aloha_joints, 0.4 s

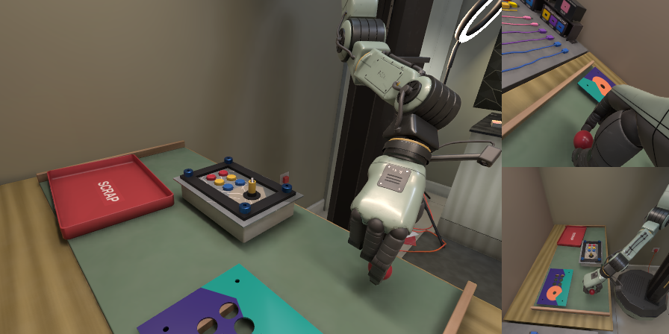R joints -74 24 57 -29 -55 52, 315 598 854, 0 0 -100, 83 55 0, 14, tips 19 33 148, 20 79 150, 8 54 76, -13 51 68. Torso joints 813. Base. Camera 608 860 1166, -26 -87 -41, -96 27 3
[-1.298, 0.424, 0.994, -0.497, -0.963, 0.905, 0.13, 0.019, 0.033, 0.148, 0.020, 0.079, 0.150, 0.008, 0.054, 0.076, -0.013, 0.051, 0.068, 0.813, 0.000, 0.000, 0.000]

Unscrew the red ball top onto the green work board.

[-1.319, 0.484, 0.825, -0.589, -0.941, 1.114, 0.00, 0.021, 0.045, 0.146, 0.022, 0.065, 0.146, 0.008, 0.054, 0.076, -0.013, 0.051, 0.068, 0.813, 0.000, 0.000, 0.000]
